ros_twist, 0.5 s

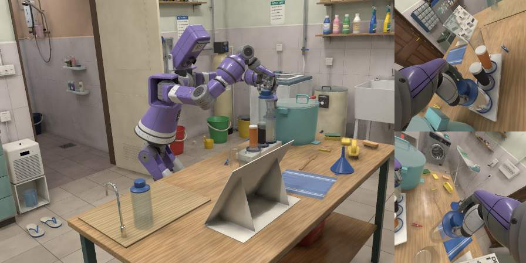R 585 -204 420, 0 -1 -100, 94 34 0, 37, tips 16 20 125, 24 71 125, 5 72 125, -10 43 55. L 571 152 226, 1 0 -100, -30 95 0, 36, tips 16 -21 124, 24 -72 125, 6 -72 125, -10 -42 56. Base. Camera 757 -1975 742, -28 92 -28, 96 28 -5

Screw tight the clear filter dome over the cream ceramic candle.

right_twist: {linear: {x: 0.000, y: 0.000, z: 0.000}, angular: {x: 0.00, y: 0.00, z: 0.00}}
right_gripper: {position: 0.022}
right_thumb: {thumb_x: -0.003, thumb_y: 0.001, thumb_z: -0.001}
right_index: {index_x: 0.000, index_y: 0.000, index_z: 0.000}
right_middle: {middle_x: 0.000, middle_y: 0.000, middle_z: 0.000}
right_ring: {ring_x: 0.000, ring_y: 0.000, ring_z: 0.000}
left_twist: {linear: {x: 0.000, y: 0.001, z: 0.006}, angular: {x: 0.00, y: 0.01, z: -0.30}}
left_gripper: {position: 0.040}
left_thumb: {thumb_x: -0.001, thumb_y: 0.050, thumb_z: 0.012}
left_index: {index_x: 0.005, index_y: -0.027, index_z: 0.006}
left_middle: {middle_x: 0.001, middle_y: -0.028, middle_z: 0.009}
left_ring: {ring_x: 0.000, ring_y: 0.002, ring_z: 0.000}
cmd_vel: {linear: {x: 0.000, y: 0.000}, angular: {z: 0.000}}
